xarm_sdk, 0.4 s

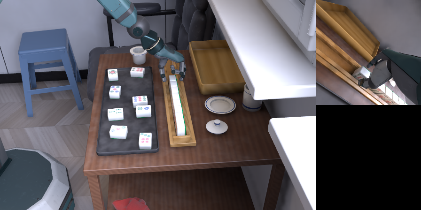R 745 152 68, 1 -3 -100, 97 24 0, 30, tips 16 16 125, 15 77 126, 7 45 68. Camera 930 -972 779, -17 79 -59, 98 19 -3
arm.set_servo_cartesian([745.3, 152.1, 68.1, 180.0, 1.7, 103.6])
arm.set_gripper_position(261)
arm.move_thumb(15.7, 16.1, 124.8)
arm.move_index(15.2, 76.6, 125.5)
arm.move_middle(6.6, 44.6, 68.1)

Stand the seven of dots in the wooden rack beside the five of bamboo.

arm.set_servo_cartesian([733.1, 76.9, 91.2, 179.8, 5.5, 103.1])
arm.set_gripper_position(278)
arm.move_thumb(15.8, 14.4, 124.7)
arm.move_index(15.4, 78.5, 125.4)
arm.move_middle(6.0, 43.8, 74.1)
